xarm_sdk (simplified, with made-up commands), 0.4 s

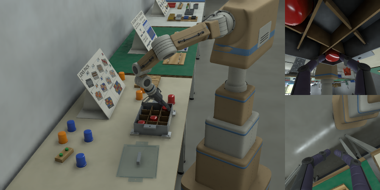R 250 -321 96, 0 1 -100, 21 98 1, 8, tips 0 -13 146, 0 12 146. L 239 394 61, -21 -53 -82, 92 -38 1, 37, tips 0 27 145, 0 -27 147. Base. Camera -597 1677 933, 54 -70 -46, -80 -59 -4
right.set_servo_cartesian([249.6, -321.0, 96.0, 179.6, 0.0, 167.8])
right.set_gripper_position(56)
right.move_thumb(0.0, -13.0, 146.3)
right.move_index(0.0, 11.8, 146.4)
left.set_servo_cartesian([238.7, 393.7, 60.5, 179.5, 34.8, 67.3])
left.set_gripper_position(249)
left.move_thumb(0.0, 26.9, 145.3)
left.move_index(0.0, -26.7, 146.8)
base.move(0.0, 0.0, 0.0)

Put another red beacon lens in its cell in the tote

right.set_servo_cartesian([249.6, -320.9, 95.9, 179.5, -0.1, 167.8])
right.set_gripper_position(57)
right.move_index(0.0, 11.6, 146.5)
left.set_servo_cartesian([239.0, 393.5, 60.3, 179.4, 34.7, 67.3])
left.set_gripper_position(276)
left.move_thumb(0.0, 29.6, 145.3)
left.move_index(0.0, -29.8, 146.8)
